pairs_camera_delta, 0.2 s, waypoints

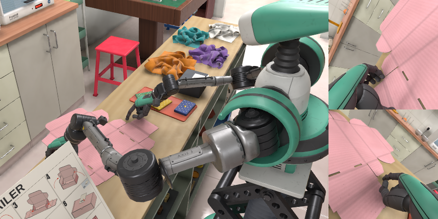R -91 45 1389, -6 81 59, -94 -25 24, 0, tips 33 78 95, 29 111 121, 5 40 64, -10 38 59, -22 37 55. L -342 191 1145, -9 94 34, 81 27 -51, 70, tips 15 -4 124, 21 -89 125, 4 -90 125, -12 -90 122, -27 -92 108. Base. Camera 873, 5 -80 -59

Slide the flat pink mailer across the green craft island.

R: position x=+0 y=+2 z=+2 rotation rx=+0.0 ry=+0.6 rz=-0.3 thumb thumb_x=+1 thumb_y=-1 thumb_z=+0 index index_x=-2 index_y=-2 index_z=+1 middle middle_x=+0 middle_y=+0 middle_z=+0 ring ring_x=+0 ring_y=+0 ring_z=-1 little little_x=+1 little_y=+0 little_z=+0 | L: position x=+1 y=+2 z=+1 rotation rx=-0.1 ry=+0.1 rz=-0.1 grip=-2 thumb thumb_x=+0 thumb_y=+0 thumb_z=+0 index index_x=+1 index_y=+2 index_z=+1 middle middle_x=+0 middle_y=+0 middle_z=+0 ring ring_x=+0 ring_y=+0 ring_z=+0 little little_x=+0 little_y=+0 little_z=+0
